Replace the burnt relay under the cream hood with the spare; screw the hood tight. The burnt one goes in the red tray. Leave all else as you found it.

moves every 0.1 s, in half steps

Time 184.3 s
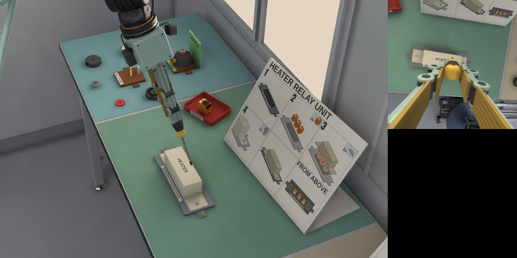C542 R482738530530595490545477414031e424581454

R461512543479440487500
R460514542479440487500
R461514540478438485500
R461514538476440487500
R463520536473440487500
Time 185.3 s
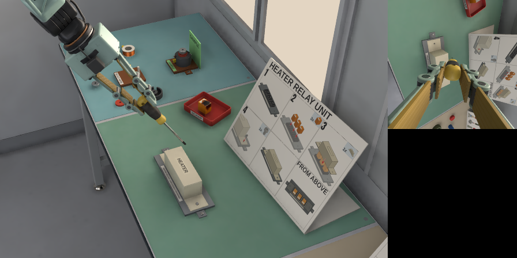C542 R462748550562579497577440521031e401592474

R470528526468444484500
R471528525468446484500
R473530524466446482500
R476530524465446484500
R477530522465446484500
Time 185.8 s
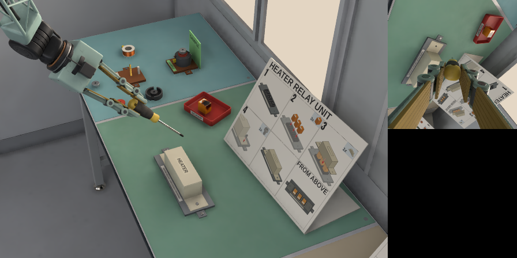C542 R455756557572569507542448574031e392600483

R478530521464448482500
R480532519464448482500
R484534521462448481500
R486530520462450481500
R488532520464450480500
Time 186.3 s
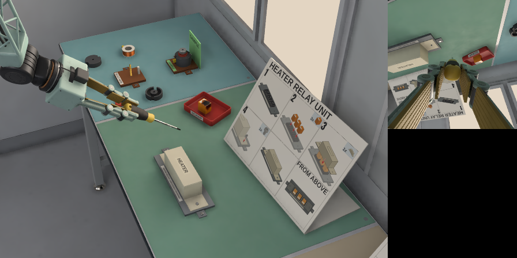C542 R450765563577561520491478597031e385609490

R490540518464452480500
R493548518466456482500
R494554511479472490500
R494558500494490497500
R486558494
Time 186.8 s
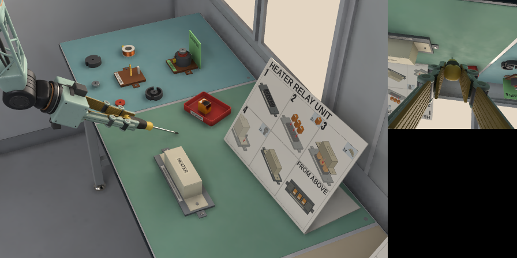C542 R448779566577557529465500594031e384620498

R480558491
R479560490499500501500
R482562493
R486556494
R490544496
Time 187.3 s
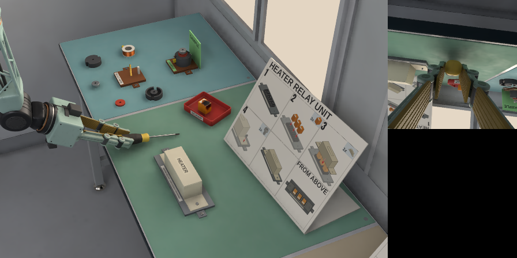C542 R443795564578556529465501594031e379633506

R496528499500498506500
R497516500
R499508499
hold
hold
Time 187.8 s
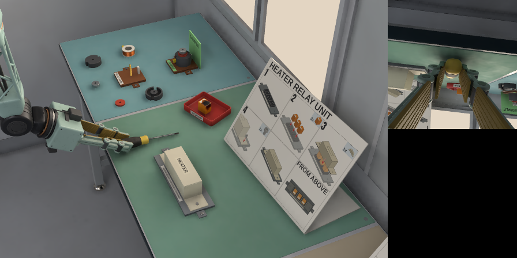C542 R442798564577556530464500593031e379636508

hold
R501504499499500501519
hold
hold
hold
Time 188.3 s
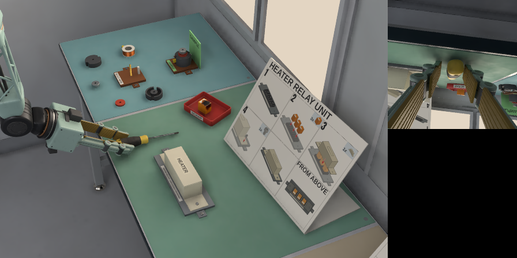C542 R442798563577556529464500593050e379636508

hold
hold
hold
hold
R500486500
R499468501500500500503
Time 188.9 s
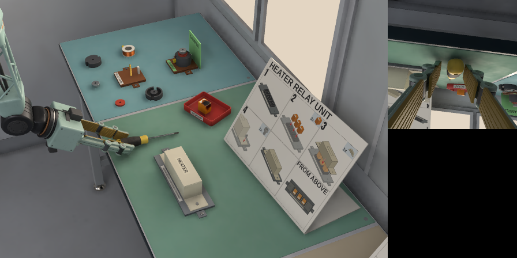C542 R443797564577557529464500593050e379635507

R496442499
R492420497499500501510
R485406493
R478402491500502500507
R473408490
